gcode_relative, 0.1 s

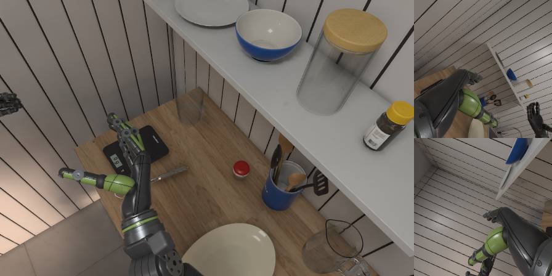R 323 -216 610, 29 90 33, 95 -30 0, 96, tips 15 -12 123, 21 106 124, 4 106 125, -13 107 122, -28 104 102. L 445 109 469, -13 -99 9, -98 14 10, 96, tips 15 12 123, 21 -106 124, 4 -106 125, -13 -107 122, -28 -104 102. Camera 95 -427 1015, 56 6 -83, 16 -99 3

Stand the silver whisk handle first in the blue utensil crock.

T1 G91 G1 X-1.4 Y10.6 Z1.2 A5.9 B2.7 C8.3 S96.0
